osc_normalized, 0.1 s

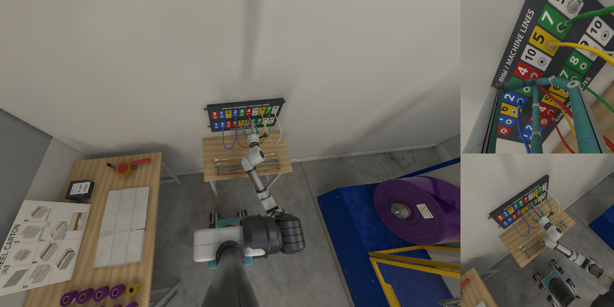R 706 -198 280, 99 -1 -11, -11 2 -99, 3, tips 0 -11 200, 7 -1 196, -5 0 195. Base. Camera 39 -12 1137, 45 -4 -89, -9 -100 0

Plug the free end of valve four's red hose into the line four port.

[0.012, -0.002, 0.000, -0.001, -0.009, 0.000, 0.89, 0.000, 0.000, 0.000, 0.000, 0.000, 0.000, 0.000, 0.000, 0.000, 0.000, 0.000, 0.000]
